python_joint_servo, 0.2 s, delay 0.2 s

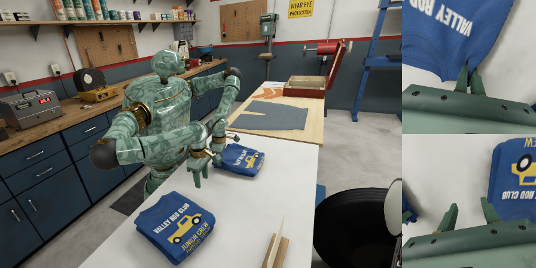R joints 110 62 -97 121 -122 106 25, 457 -273 113, 0 0 -100, 0 -100 0, 50. L joints 124 -2 -124 102 122 -59 118, 430 -42 35, 1 -5 -100, 17 -98 5, 8. Torso joints 238. Base. Camera 790 -806 631, -46 77 -45, 88 47 -8
right.servo_j([1.917, 1.085, -1.688, 2.118, -2.125, 1.856, 0.444])
right.gripper.move(0.050)
left.servo_j([2.159, -0.038, -2.166, 1.781, 2.126, -1.029, 2.065])
left.gripper.move(0.008)
torso.move(0.238)
base.move(0.000, 0.000, 0.000)

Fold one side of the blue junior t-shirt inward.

left.servo_j([2.141, -0.056, -2.174, 1.768, 2.110, -1.018, 2.074])
left.gripper.move(0.013)
